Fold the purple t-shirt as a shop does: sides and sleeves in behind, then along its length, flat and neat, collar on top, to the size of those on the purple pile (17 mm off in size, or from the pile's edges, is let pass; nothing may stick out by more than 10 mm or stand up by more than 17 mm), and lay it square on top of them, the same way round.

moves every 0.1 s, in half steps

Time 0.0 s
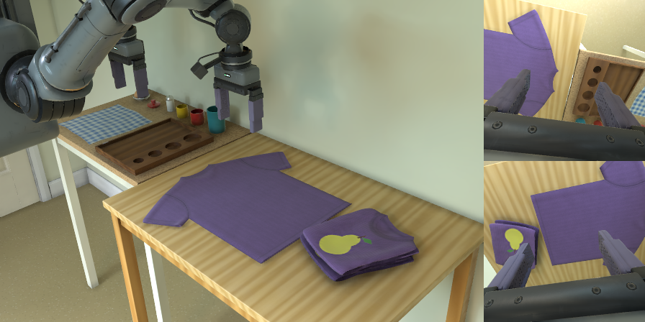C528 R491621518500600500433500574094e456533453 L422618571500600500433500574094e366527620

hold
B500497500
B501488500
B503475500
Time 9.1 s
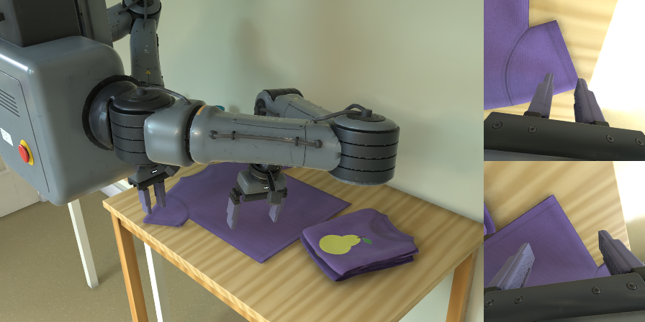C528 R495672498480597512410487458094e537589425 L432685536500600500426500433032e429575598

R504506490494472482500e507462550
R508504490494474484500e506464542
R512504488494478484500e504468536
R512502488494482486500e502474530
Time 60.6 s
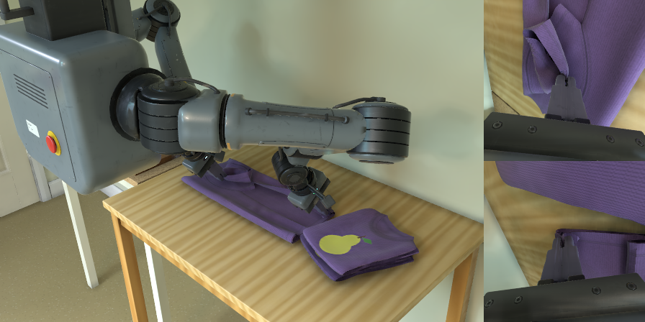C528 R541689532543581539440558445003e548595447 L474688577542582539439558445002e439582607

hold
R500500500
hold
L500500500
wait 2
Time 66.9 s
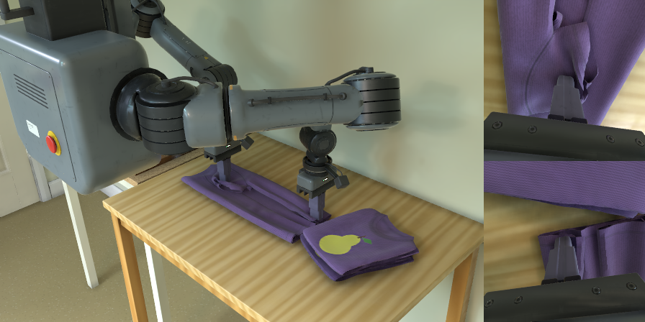C528 R534691527500600500426500432000e548589463 L476691576500600500426500432000e428581615

R488500490 L470500474
R490500488 L470500474
R488500488 L470500474
R488500490 L474500476
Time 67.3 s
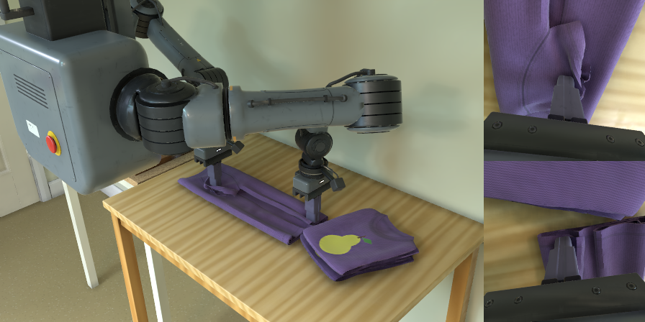C528 R532691525500600500426500432000e549589461 L469690570500600500426500432000e427581616

R488500490 L476500478e502498498
R490500490 L480500482e502492500
R490500490 L484498486e502500498
R490500492 L490498490
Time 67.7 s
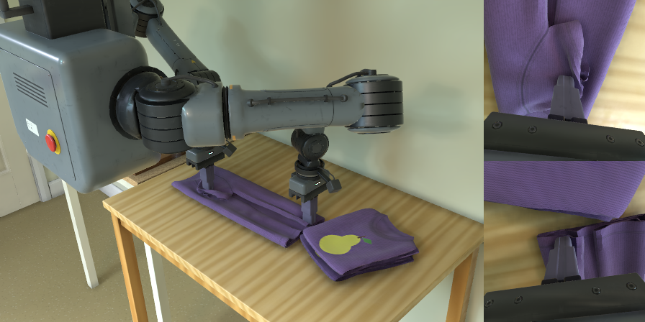C528 R529691523500600500426500432000e549589460 L465690566500600500426500432000e428581615

R490498490 L494498494
R492490494 L496492496
R492488496 L498490498
R492484496 L498486498
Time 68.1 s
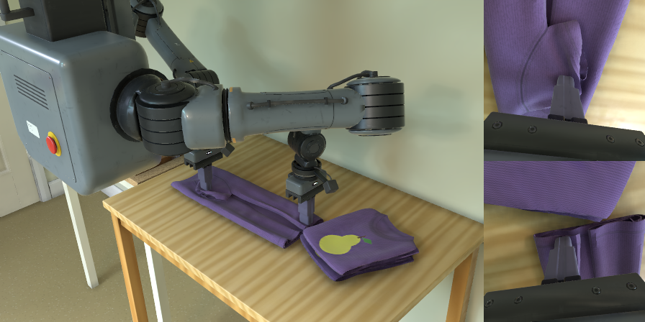C528 R527690521500600500426500432000e549589459 L464689565500600500426500432000e427580616

R492482494 L498482500
R490478494 L498478498
R490476496 L498478498
R492474498 L500478500
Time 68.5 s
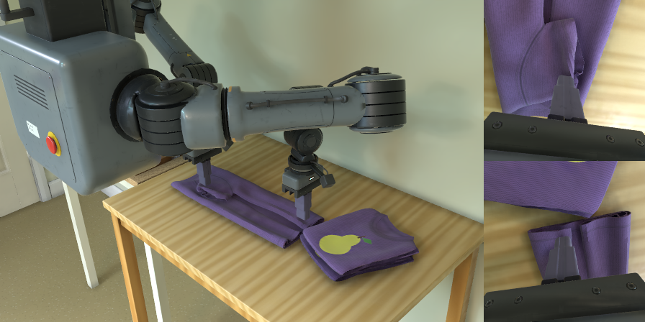C528 R525685520500600500426500432000e549586457 L463684565500600500426500432000e426577616

R494474498 L500476500
R492476498e500478500 L498476500
R492478498e500484498 L500480500
R496486500e500494498 L500488500
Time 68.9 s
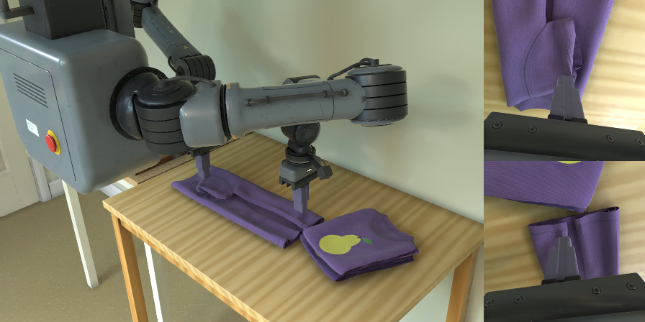C528 R524679519500600500426500432000e549583457 L463679565500600500426500432000e425574616

Re500498500
hold
hold
R496502500500500500510 L498502508500500500510
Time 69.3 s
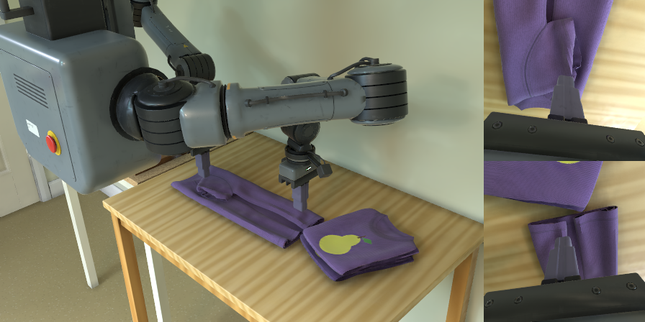C528 R524679519500600500426500432000e549583457 L463679565500600500426500432000e425574616

R492504500500500500523 L496504516500500500523
R488506502 L494506526
R486508502500500500539 L492508530500500500539
R484508500 L490508534
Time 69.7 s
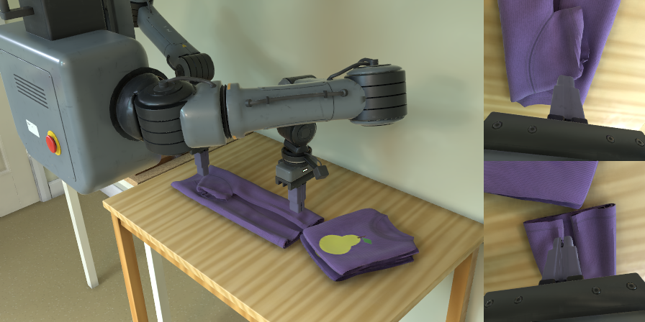C528 R521680520500600500426500432009e549583458 L462680570500600500426500432005e421574618

R484508500500500500539 L490510536500500500540
R486508502 L492508536500500500529
R486508502 L492508534
R488506500 L492506528
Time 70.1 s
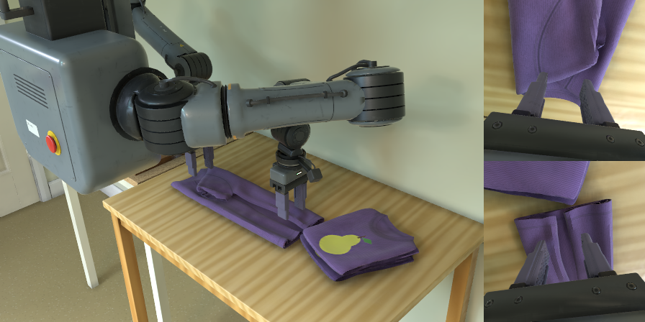C528 R518682520500600500426500432048e549585460 L460682578500600500426500432048e415575622

R490506500 L494504520
L498502510500500498500
Le494494502
hold
